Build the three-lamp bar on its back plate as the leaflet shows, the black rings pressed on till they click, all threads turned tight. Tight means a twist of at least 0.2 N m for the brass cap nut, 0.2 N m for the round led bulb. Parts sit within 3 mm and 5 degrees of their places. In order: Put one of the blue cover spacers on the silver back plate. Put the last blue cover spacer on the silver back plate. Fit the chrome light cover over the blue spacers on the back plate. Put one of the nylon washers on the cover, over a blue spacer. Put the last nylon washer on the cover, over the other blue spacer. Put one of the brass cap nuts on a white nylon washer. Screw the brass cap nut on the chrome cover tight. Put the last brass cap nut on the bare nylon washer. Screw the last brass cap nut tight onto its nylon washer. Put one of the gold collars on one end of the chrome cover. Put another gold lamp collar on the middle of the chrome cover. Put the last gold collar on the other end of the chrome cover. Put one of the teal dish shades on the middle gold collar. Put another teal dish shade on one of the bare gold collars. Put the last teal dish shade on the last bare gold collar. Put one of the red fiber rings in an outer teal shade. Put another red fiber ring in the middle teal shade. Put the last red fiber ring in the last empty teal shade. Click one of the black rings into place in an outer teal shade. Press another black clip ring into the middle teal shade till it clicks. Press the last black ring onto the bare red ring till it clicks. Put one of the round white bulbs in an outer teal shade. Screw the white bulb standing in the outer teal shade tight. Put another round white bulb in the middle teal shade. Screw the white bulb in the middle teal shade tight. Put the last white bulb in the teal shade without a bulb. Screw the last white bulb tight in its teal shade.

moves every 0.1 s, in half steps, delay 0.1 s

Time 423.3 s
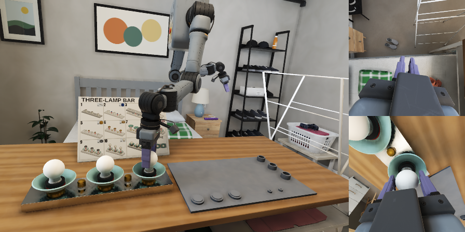C515 R483589411500600500506500600064e521522492 L616547660546587517505517402014e503523649

R500500500501392498500
R500500500500394500500
R500500500500394500500
R500500500501394498500
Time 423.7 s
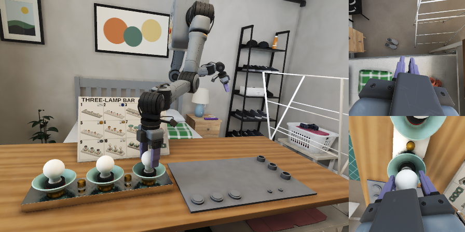C515 R483588410500600500431499572064e518522493 L616547660546587517505517402014e503523649

R500500500500392497500e476494493
R500500500498392499500
R500500500500392500500
R501500498500394500500
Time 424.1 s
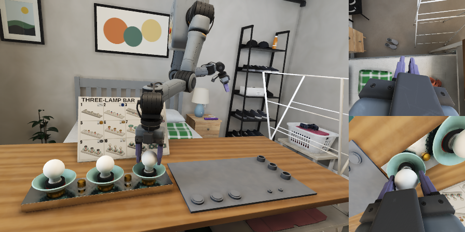C515 R483589411500600500400500508064e514521492 L616547660546587517505517402014e503523649

R500500500501392498500
R500500500501392498500
R498498499500394500500
R500500500500394500500
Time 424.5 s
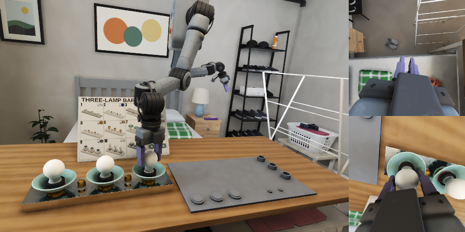C515 R483589411500600500434500425064e506518489 L616547660546587517505517402014e503523649

R500500500501396498500
R500500500501430498500
R500500500500474500500
R502500501
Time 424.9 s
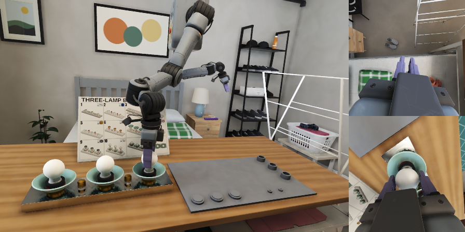C515 R483588410499600500499500400064e497514487 L616547660546587517505517402014e503523649

hold
R498500499501500498489
hold
hold
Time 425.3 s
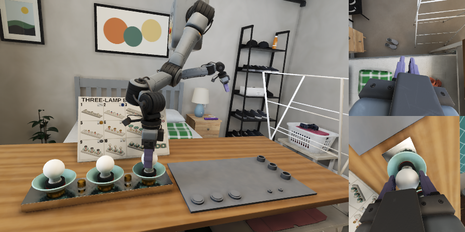C515 R483589411500600500501500400064e496513486 L616547660546587517505517402014e503523649

hold
hold
hold
R500500500500504500497
R500500500499536502500
